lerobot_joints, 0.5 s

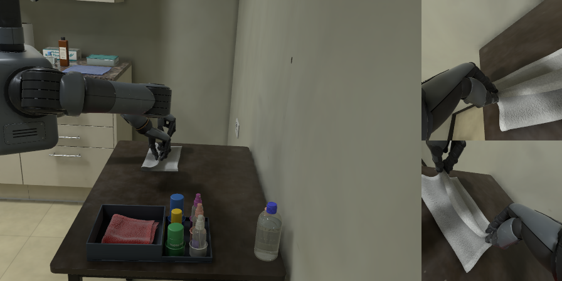R joints 81 16 -86 77 -137 76 -84, 541 122 810, 4 -1 -100, 99 -13 4, 0, tips 16 37 124, 24 53 125, 6 51 125, -14 43 56. L joints 25 41 -18 85 48 -61 -3, 662 316 809, 1 -1 -100, -94 35 -1, 0, tips 17 -36 125, 24 -52 125, 6 -51 124, -14 -43 56. Torso joints 620. Base. Camera -62 -1188 1420, 50 79 -35, 85 -52 6
{"right_j1.pos": 81.0, "right_j2.pos": 15.8, "right_j3.pos": -85.9, "right_j4.pos": 77.2, "right_j5.pos": -136.9, "right_j6.pos": 75.6, "right_j7.pos": -84.2, "right_grip.pos": 0, "right_thumb_x.pos": 16.1, "right_thumb_y.pos": 37.0, "right_thumb_z.pos": 124.0, "right_index_x.pos": 24.0, "right_index_y.pos": 53.4, "right_index_z.pos": 125.1, "right_middle_x.pos": 5.6, "right_middle_y.pos": 51.5, "right_middle_z.pos": 125.5, "right_ring_x.pos": -13.5, "right_ring_y.pos": 42.6, "right_ring_z.pos": 56.4, "left_j1.pos": 25.1, "left_j2.pos": 40.9, "left_j3.pos": -17.6, "left_j4.pos": 85.3, "left_j5.pos": 48.4, "left_j6.pos": -60.7, "left_j7.pos": -3.3, "left_grip.pos": 0, "left_thumb_x.pos": 16.7, "left_thumb_y.pos": -36.0, "left_thumb_z.pos": 124.8, "left_index_x.pos": 23.9, "left_index_y.pos": -52.2, "left_index_z.pos": 125.4, "left_middle_x.pos": 5.6, "left_middle_y.pos": -50.7, "left_middle_z.pos": 124.3, "left_ring_x.pos": -13.5, "left_ring_y.pos": -42.6, "left_ring_z.pos": 56.3, "t1.pos": 620.0, "forward.pos": 0.0, "left.pos": 0.0, "turn_left.pos": 0.0}

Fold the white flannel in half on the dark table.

{"right_j1.pos": 77.9, "right_j2.pos": 15.5, "right_j3.pos": -87.4, "right_j4.pos": 71.3, "right_j5.pos": -139.0, "right_j6.pos": 69.8, "right_j7.pos": -86.4, "right_grip.pos": 0, "right_thumb_x.pos": 21.2, "right_thumb_y.pos": 72.3, "right_thumb_z.pos": 106.2, "right_index_x.pos": 22.2, "right_index_y.pos": 36.2, "right_index_z.pos": 117.0, "right_middle_x.pos": 5.6, "right_middle_y.pos": 34.1, "right_middle_z.pos": 114.7, "right_ring_x.pos": -13.4, "right_ring_y.pos": 42.7, "right_ring_z.pos": 56.3, "left_j1.pos": 29.8, "left_j2.pos": 36.0, "left_j3.pos": -21.3, "left_j4.pos": 74.9, "left_j5.pos": 46.6, "left_j6.pos": -55.3, "left_j7.pos": -5.4, "left_grip.pos": 0, "left_thumb_x.pos": 22.3, "left_thumb_y.pos": -75.0, "left_thumb_z.pos": 106.0, "left_index_x.pos": 21.8, "left_index_y.pos": -31.3, "left_index_z.pos": 116.1, "left_middle_x.pos": 5.6, "left_middle_y.pos": -35.9, "left_middle_z.pos": 114.7, "left_ring_x.pos": -13.4, "left_ring_y.pos": -42.6, "left_ring_z.pos": 56.2, "t1.pos": 620.4, "forward.pos": 0.0, "left.pos": 0.0, "turn_left.pos": 0.0}
